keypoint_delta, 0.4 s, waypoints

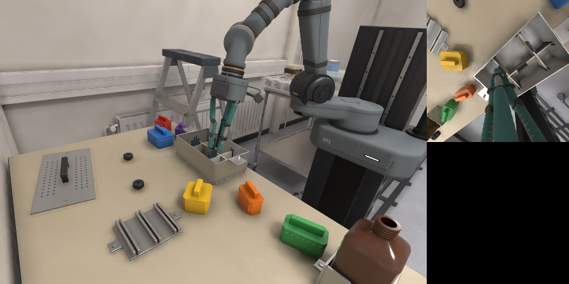R 31 314 611, -14 97 -20, -60 7 80, 20. Base. Camera 409, 3 45 89, 100 -7 0

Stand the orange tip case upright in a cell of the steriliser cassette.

R521484447555449418561495434 B500500500
